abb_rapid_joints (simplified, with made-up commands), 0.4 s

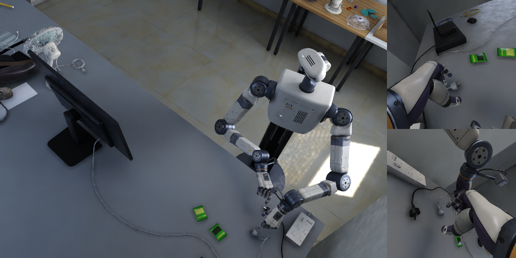R joints 20 21 -50 116 -1 -54 15, 513 18 137, 50 8 -86, 63 65 42, 41, tips 14 8 125, 15 86 126, 6 44 74, -10 40 66, -21 39 60. L joints 43 24 -49 87 37 -60 46, 634 52 112, -3 -34 -94, -99 10 0, 41, tips 14 -8 125, 15 -86 126, 6 -44 74, -10 -40 66, -21 -39 60. Torso joints 714. Base. Camera 1383 -166 1688, -57 -17 -80, -41 91 10
T_ROB_R: MoveAbsJ [20.1,20.8,-49.8,116.5,-1.0,-54.5,15.1], v10, fine, tool0;
T_ROB_R: g_MoveTo 41.4;
T_ROB_R: Set_thumb [14.5,8.2,124.9];
T_ROB_R: Set_index [14.8,85.6,125.7];
T_ROB_R: Set_middle [6.0,43.6,74.4];
T_ROB_R: Set_ring [-9.9,39.9,66.1];
T_ROB_R: Set_little [-21.4,39.1,59.6];
T_ROB_L: MoveAbsJ [43.3,24.0,-49.4,87.1,36.8,-60.3,45.7], v10, fine, tool0;
T_ROB_L: g_MoveTo 41.4;
T_ROB_L: Set_thumb [14.5,-8.2,124.9];
T_ROB_L: Set_index [14.8,-85.6,125.7];
T_ROB_L: Set_middle [5.9,-43.7,74.4];
T_ROB_L: Set_ring [-9.9,-40.3,66.2];
T_ROB_L: Set_little [-21.4,-39.1,59.6];
Set_torso [714.3];
Set_base [0.0,0.0,0.0];

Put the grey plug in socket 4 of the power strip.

T_ROB_R: MoveAbsJ [20.0,20.8,-49.8,116.6,-1.1,-54.6,15.1], v10, fine, tool0;
T_ROB_R: g_MoveTo 41.5;
T_ROB_R: Set_thumb [14.5,8.0,124.9];
T_ROB_R: Set_index [15.5,85.0,125.5];
T_ROB_R: Set_middle [6.0,42.8,74.4];
T_ROB_R: Set_ring [-10.0,40.0,65.4];
T_ROB_R: Set_little [-21.1,39.1,60.3];
T_ROB_L: MoveAbsJ [46.1,17.7,-55.4,71.2,32.3,-54.6,36.1], v200, fine, tool0;
T_ROB_L: g_MoveTo 34.9;
T_ROB_L: Set_thumb [14.5,-11.2,124.9];
T_ROB_L: Set_index [14.8,-78.7,125.7];
T_ROB_L: Set_middle [5.8,-42.9,74.4];
T_ROB_L: Set_ring [-10.0,-40.2,66.7];
T_ROB_L: Set_little [-21.1,-39.1,60.3];
Set_base [-0.1,-0.2,0.0];
